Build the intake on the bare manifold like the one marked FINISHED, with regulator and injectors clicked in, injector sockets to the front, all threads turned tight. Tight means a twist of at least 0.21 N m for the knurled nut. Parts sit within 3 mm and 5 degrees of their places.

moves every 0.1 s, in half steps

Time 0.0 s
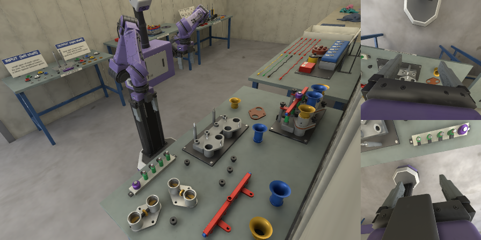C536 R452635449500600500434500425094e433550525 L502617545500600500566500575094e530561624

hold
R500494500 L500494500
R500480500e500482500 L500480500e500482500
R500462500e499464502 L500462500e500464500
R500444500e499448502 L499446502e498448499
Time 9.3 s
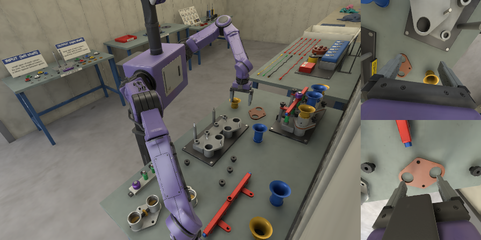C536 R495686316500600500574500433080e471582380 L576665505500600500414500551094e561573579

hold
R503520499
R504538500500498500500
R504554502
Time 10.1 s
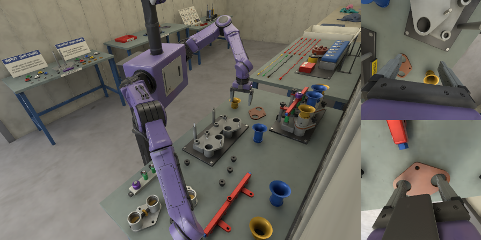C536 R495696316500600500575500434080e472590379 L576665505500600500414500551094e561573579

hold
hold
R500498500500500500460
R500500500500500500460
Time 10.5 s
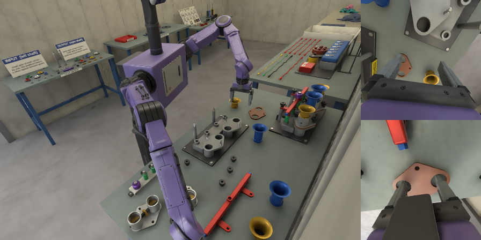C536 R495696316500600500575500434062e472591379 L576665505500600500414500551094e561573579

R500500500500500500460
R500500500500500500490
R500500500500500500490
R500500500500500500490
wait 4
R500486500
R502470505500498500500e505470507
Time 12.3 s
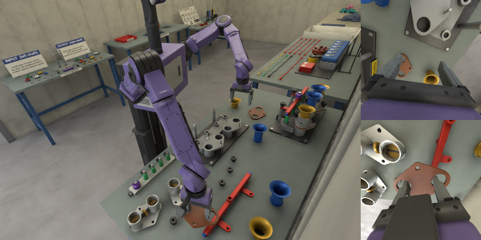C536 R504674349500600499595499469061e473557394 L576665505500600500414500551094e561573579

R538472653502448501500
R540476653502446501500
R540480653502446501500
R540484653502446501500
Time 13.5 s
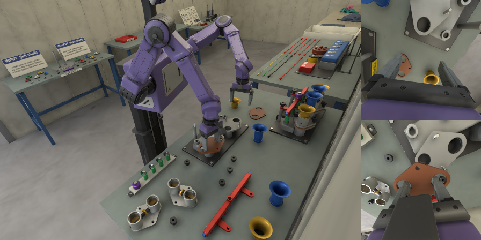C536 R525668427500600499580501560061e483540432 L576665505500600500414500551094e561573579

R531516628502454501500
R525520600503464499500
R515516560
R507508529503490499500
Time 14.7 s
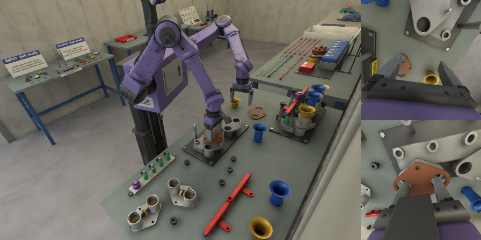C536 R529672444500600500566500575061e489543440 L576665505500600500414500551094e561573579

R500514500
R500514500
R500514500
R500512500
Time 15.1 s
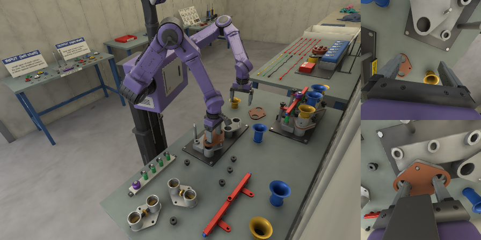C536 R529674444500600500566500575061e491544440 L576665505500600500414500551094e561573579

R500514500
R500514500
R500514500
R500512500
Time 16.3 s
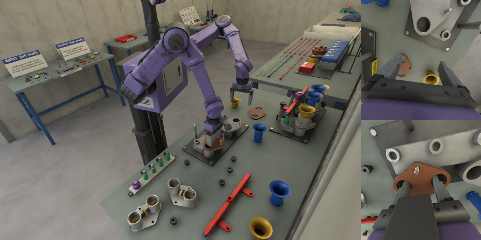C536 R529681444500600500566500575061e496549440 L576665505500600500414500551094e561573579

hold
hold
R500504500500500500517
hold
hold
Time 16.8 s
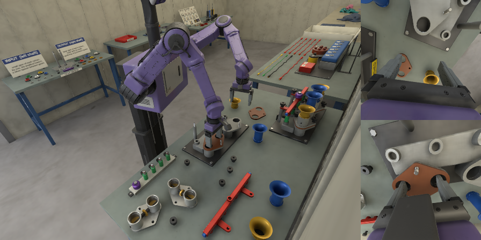C536 R529681444500600500566500575078e496549440 L575665505500600500414500551094e561573579

hold
R498490499 L508502502500490500500
R498472499e482480508 L524510511500466500500
R498454492500502500500e468468501 L545522522500436500500
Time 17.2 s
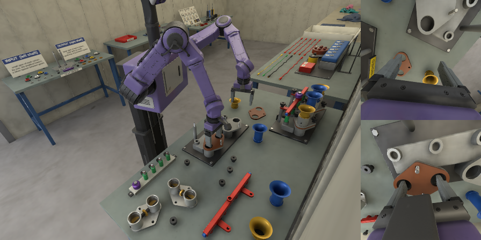C536 R529679443500600500566500575078e495548440 L578666506500600500409500541094e561574579

R494442474500506500500 L567534532500406500500
R488440446500510500500 L582542538500386500486
R481444413500518500500 L590548540500374500500
R474454388500522500500 L590550540498372499500
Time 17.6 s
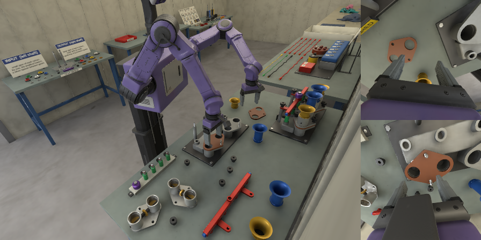C536 R527669433501600500571500570078e487541436 L592673512499600500403499475080e563579581

R471464377500524500500 L590554540499372497500
R472476385499522502500 L582556538501382498500
R478486406499518502500 L567558532501404498500
R485492435499514502500 L548550521500434500500
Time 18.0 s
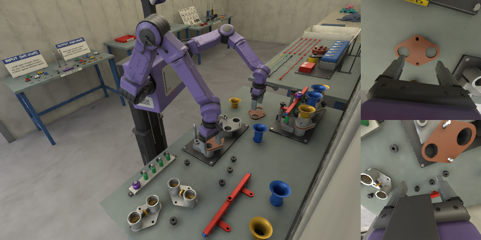C536 R522665415500600500580500560078e479539425 L605683518500600500440500420080e565586580

R492496464 L526530512500464500500
hold
hold
hold
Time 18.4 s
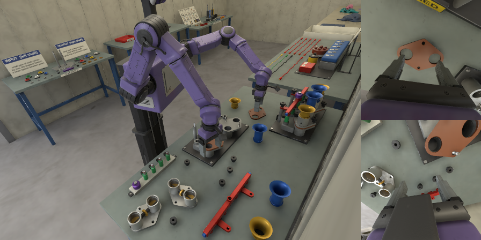C536 R522664412500600500581500559078e477539423 L608685519499600500449499414080e566588579

hold
L498520499499500497500
L497538501
L496554500501498498500
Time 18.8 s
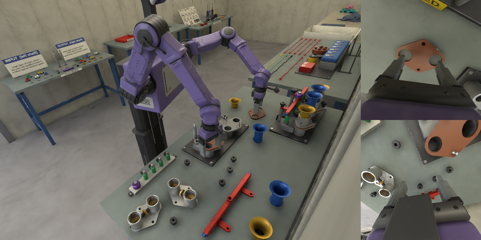C536 R522664412500600500581500559078e477539423 L607689519501600499449500414080e566589578

L500554500
L500542500
L500524500
hold
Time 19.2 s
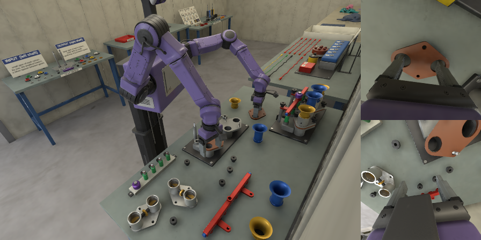C536 R522664412500600500581500559078e477539423 L607696519501600500450500414080e567593576

L498502499
hold
L500500500500500500460
L500500500500500500460
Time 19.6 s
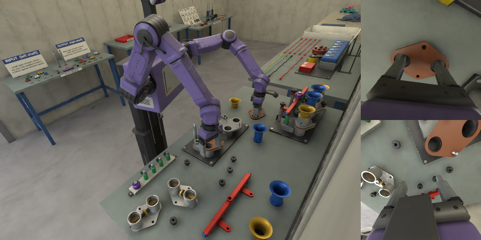C536 R522664412500600500581500559078e477539423 L607696519501600500450500414062e567593576

L500500500500500500460
L500500500500500500490
L500500500500500500490
L500500500500500500490
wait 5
L498484499
L495466497
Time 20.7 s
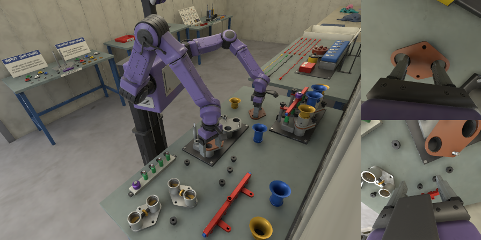C536 R522664412500600500581500559078e477539423 L607695519501600500450500414061e567593576

L480434482500504500500
L458412464500506500500
L430402440500508500500
L408406423500510500500
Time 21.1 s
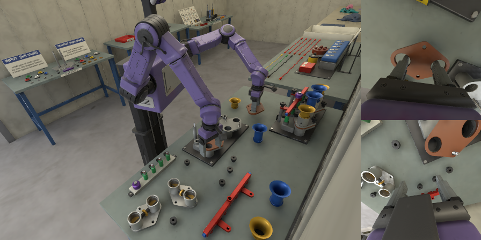C536 R522664412500600500581500559078e477539423 L599681513501600500447500415061e566586578

L395420409502512501500
L387432402501514503500
L384446399501514503500
L381458397499514502500
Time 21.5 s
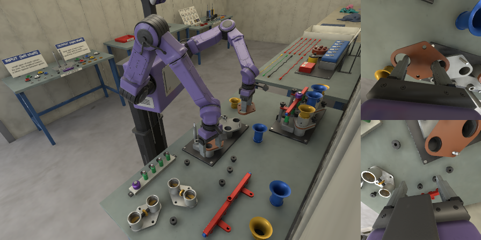C536 R522664412500600500581500559078e477539423 L580669496501600500440501420061e565578571

L381472397500514500500
L384488403499512502500e503484406
L408510423499510502500
L437526445499508502500
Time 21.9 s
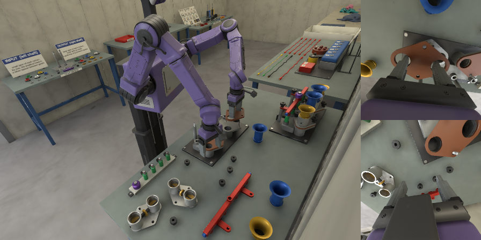C536 R522664411500600500581500559078e477539423 L562668480501600500435501424061e566574556

L468528471
L488516489
hold
R499500502
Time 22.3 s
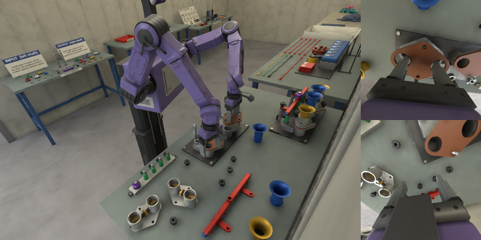C536 R522664412500600500581500559078e477539423 L559671478500600500434500425061e566576552

hold
hold
L499502497
L500506496
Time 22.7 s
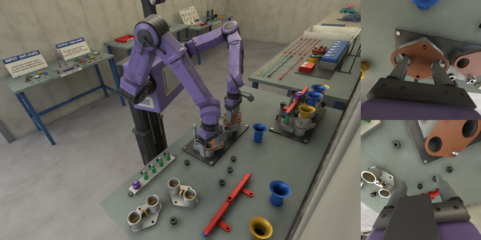C536 R522664412500600500581500559078e477539423 L559671478500600500434500425061e566576551

L500510496
L499512497
L500512500
L500512500
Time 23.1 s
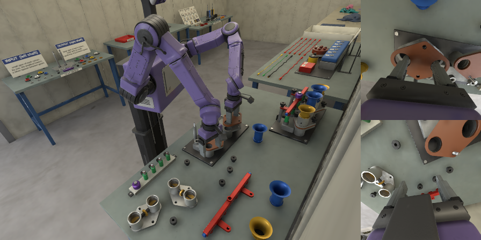C536 R522664412500600500581500559078e477539423 L559673477500600500434500425061e567577550

L500512500
L500514500
L500514500
L500514500
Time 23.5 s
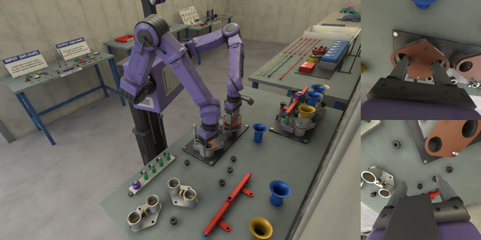C536 R522664412500600500581500559078e477539423 L559675477500600500434500425061e567579550

L500514500
L499514502
L499514502
L500514500
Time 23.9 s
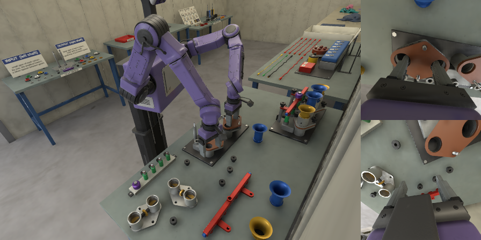C536 R522664412500600500581500559078e477539423 L559678477500600500434500425061e567580549

L500512500
L500512500
L500512500
L500512500
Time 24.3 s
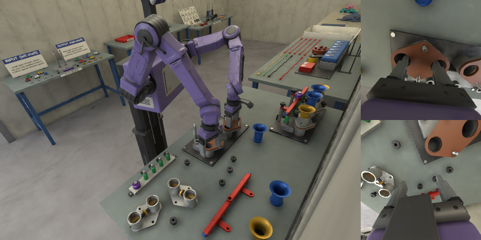C536 R522664412500600500581500559078e477539423 L559680477500600500434500425061e568581548

hold
hold
hold
L500502500500500500517
hold
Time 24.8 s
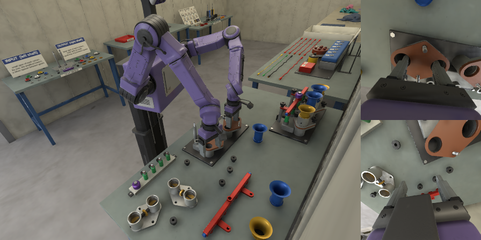C536 R522664412500600500581500559078e477539423 L559681477501600500434500425061e568582548

hold
hold
R495500488500510500500 L500492500
R484502466500530500500e498500499 L499478502
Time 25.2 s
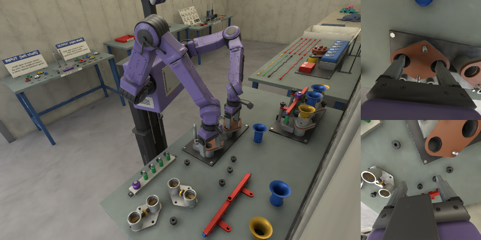C536 R522664411500600500582500558078e477539423 L559681477501600500434500425078e568582548

R471504436500558500500e495500493 L506460510
R454506409500586500500e492502486 L520448531
R439508394500606500500e490504476 L538444559
R428510390500616500500e489504474 L559448589
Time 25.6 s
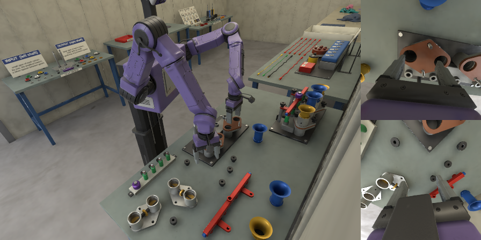C536 R515665398500600500599500517078e476539420 L562673482501600500434500425078e567577555

R420510395498620499500e492506473 L571454612
R415510401498620499500e492508473 L579462623
R409510407499620502500 L581468628
R404512414499620502500 L583476629
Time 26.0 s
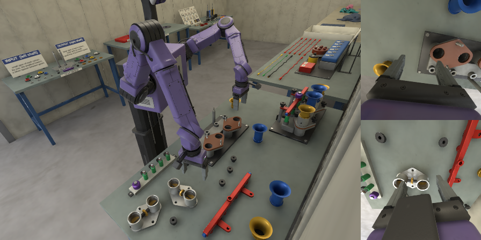C536 R500667380501600500585499447078e474540415 L575666501501600499434500425078e563574577

R398514420499620502500 L583480629
R394514427499620502500 L583484629
R388514435500620500500 L584488630
R383516443500620500500e485516465 L583494629
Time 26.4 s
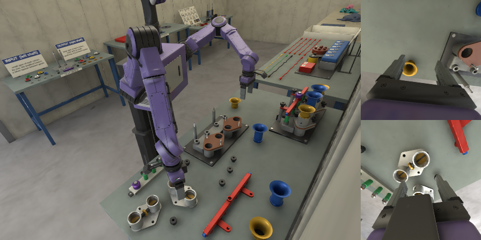C536 R482669367501600500528500404078e471543409 L589662523500600499434499425078e555577594

R376518451500620500500 L575502618
R373522458499618502500 L560512594
R379524466499606502500 L543516567
R400528475499586502500 L524514536
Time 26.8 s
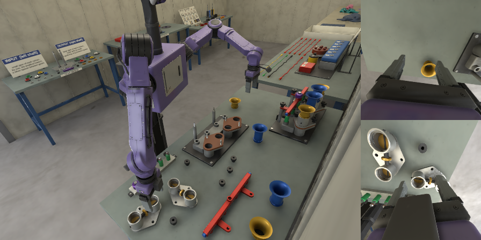C536 R461673359501600500458500409078e467546402 L601664541500600499434499425078e550581603

R429526484502560501500
R461516492502532501500 L503502504502500501500
hold
hold
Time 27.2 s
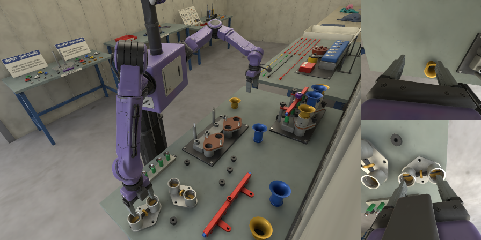C536 R451676357501600501435501424078e464549397 L602664543500600500434500425078e550581603

L500500500
R502500501
hold
hold
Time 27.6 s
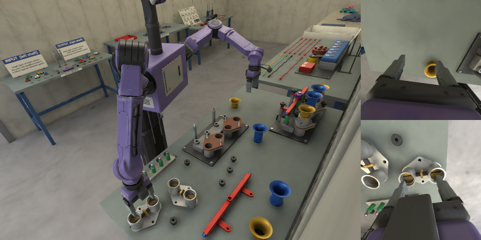C536 R451676357500600500436500424078e464549397 L602664543500600500434500425078e550581603

hold
L500500500
hold
hold
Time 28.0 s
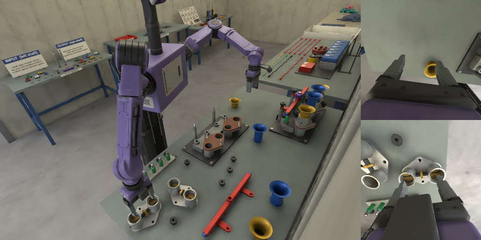C536 R452676357500600500436500423078e464549397 L602664543500600500434500425078e550581603

hold
R496518498498506499500
R494538499497508501500
R496554500497508501500
R496556498
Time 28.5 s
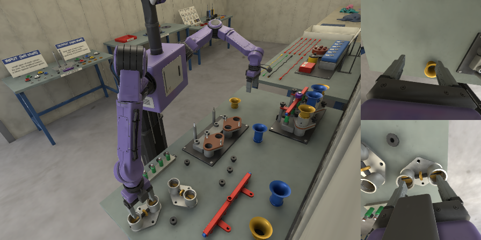C536 R451681357500600499433499426078e463552394 L602664543500600500434500425078e550581603

R501542498500502500500
R500526500
hold
R499502502
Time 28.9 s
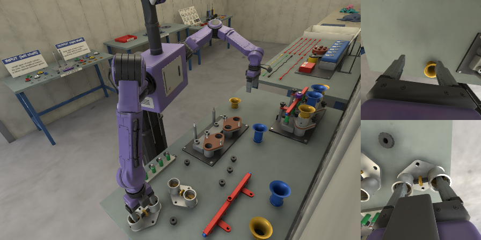C536 R451687357500600499432500426078e462556390 L602664542500600500434500425078e550581603

hold
R500500500500500500460
R500500500500500500460
R500500500500500500460
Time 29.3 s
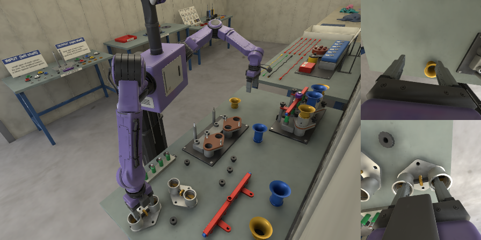C536 R451687357500600499432500426063e462556390 L602664543500600500434500425078e550581603

R498500499500500500460
R500500500500500500460
R500500500500500500460
hold
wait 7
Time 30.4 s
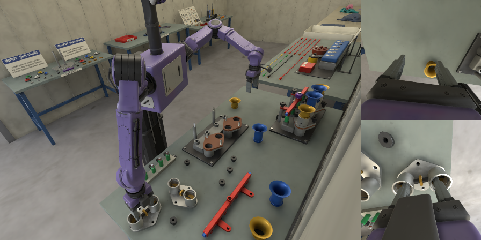C536 R451687357500600499432500426063e462556390 L602664543500600500434500425078e550581603

hold
hold
hold
hold
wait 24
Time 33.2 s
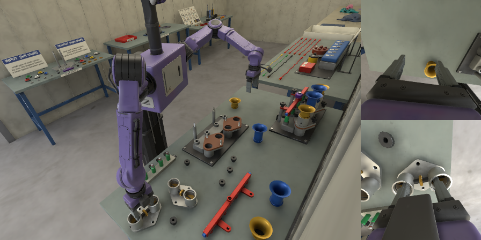C536 R451687357500600499432500426063e462556390 L602664543500600500434500425078e550581603

hold
hold
hold
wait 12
R500476500e509486516
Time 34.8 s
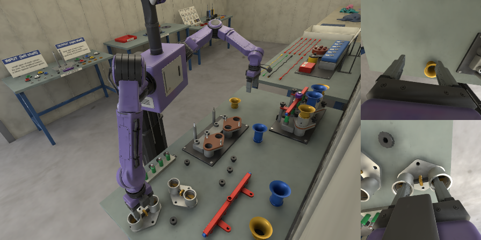C536 R451687357500600499432500426063e462556390 L602664542500600500434500425078e550581603

R505452498e519470533
R528428495e538458552
R556420494e553460563
R594422490e571470570 L501500503
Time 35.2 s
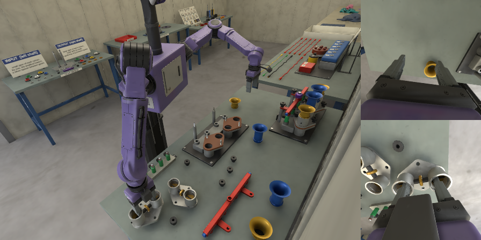C536 R456676356500600500432500426063e467550397 L602664542500600500434500425078e550581603

R626430486e581482573
R649440485e583496570
R657450492e576504566
R661456501e569510562
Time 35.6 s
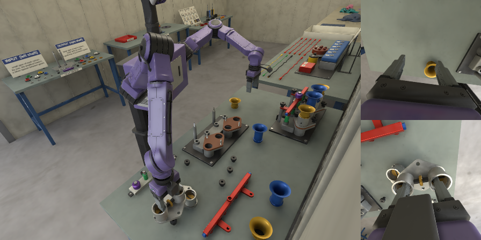C536 R482666354499600500432499426063e481549409 L602664542500600500434500425078e550581603

R662462513e562514558
R661466526499498497500e556514560
R657470542
R648472562
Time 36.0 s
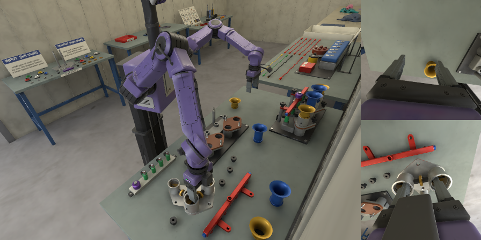C536 R509661359500600500433500426063e492551420 L602664542500600500434500425078e550581603

R638476582
R620480606e521494575
R601484625e500480564
R575488643500498500500e476462553
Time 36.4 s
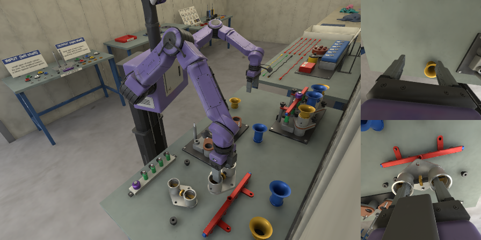C536 R530658377500600499433499426063e497551432 L602664542500600500434500425078e550581603

R551490653e462454541
R529494661e453452536
R512496663e451454532
R497500665e449458527
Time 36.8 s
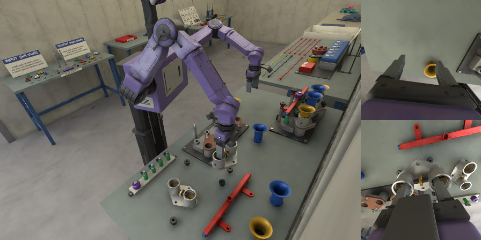C536 R536658404500600499433499426063e490544440 L602664542500600500434500425078e550581603

R486500665e451462523
R477504665503498499500e456468519
R469506658e462474516
R468512635e475484509
